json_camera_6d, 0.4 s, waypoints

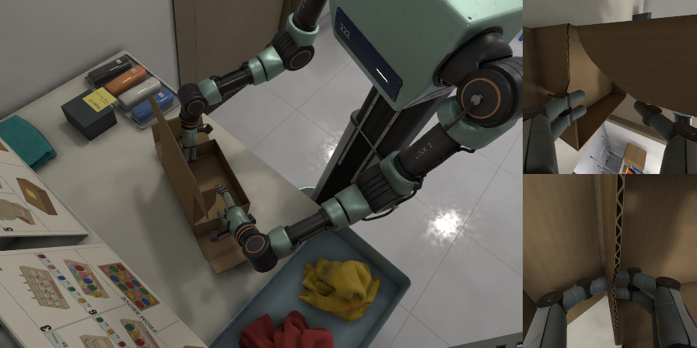R -254 -47 1224, -26 68 68, 50 70 -51, 0, tips 0 -9 129, 12 7 130, -12 7 130. L -112 76 1070, -47 -46 75, -11 -82 -57, 67, tips 0 43 142, 12 -41 143, -12 -41 143. Base. Camera 1080, 12 -50 -86
{"right": {"position": [-0.254, -0.047, 1.224], "rotation": [0.825, -0.207, 0.526, 0.500, 0.701, -0.509], "gripper": 0.000, "thumb": [0.000, -0.009, 0.129], "index": [0.012, 0.007, 0.130], "middle": [-0.012, 0.007, 0.130]}, "left": {"position": [-0.112, 0.076, 1.070], "rotation": [-0.876, 0.349, -0.332, -0.110, -0.815, -0.569], "gripper": 0.067, "thumb": [0.000, 0.043, 0.142], "index": [0.012, -0.041, 0.143], "middle": [-0.012, -0.041, 0.143]}, "base": [0.000, 0.000, 0.000]}

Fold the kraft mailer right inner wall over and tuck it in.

{"right": {"position": [-0.253, -0.045, 1.227], "rotation": [0.827, -0.210, 0.522, 0.501, 0.698, -0.513], "gripper": 0.000, "thumb": [0.000, 0.001, 0.124], "index": [0.012, -0.006, 0.119], "middle": [-0.012, -0.001, 0.126]}, "left": {"position": [-0.117, 0.082, 1.078], "rotation": [-0.876, 0.350, -0.332, -0.110, -0.814, -0.570], "gripper": 0.070, "thumb": [0.000, 0.043, 0.142], "index": [0.012, -0.042, 0.143], "middle": [-0.012, -0.046, 0.143]}, "base": [0.000, 0.000, -0.001]}
